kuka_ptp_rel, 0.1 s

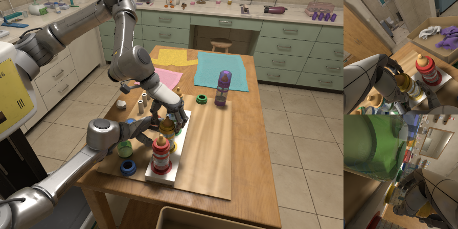R joints 75 30 -87 104 -3 -43 15, 674 147 931, 91 11 -39, -11 99 0, 47, tips 13 18 134, 25 81 135, 6 81 135, -11 82 132. L joints 111 60 -108 116 67 -57 90, 680 146 1007, 0 -1 -100, -100 -1 0, 57, tips 13 -14 134, 26 -87 135, 7 -87 135, -11 -43 71. Torso joints 626. Base. Camera 858 -357 1499, -24 73 -64, 94 33 2

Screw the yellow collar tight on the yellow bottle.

R: GRIP(32.3)
L: PTP_REL {A1 1.05, A2 -3.26, A3 -0.03, A4 -2.02, A5 4.11, A6 -6.66, A7 9.57}
L: GRIP(57.5)
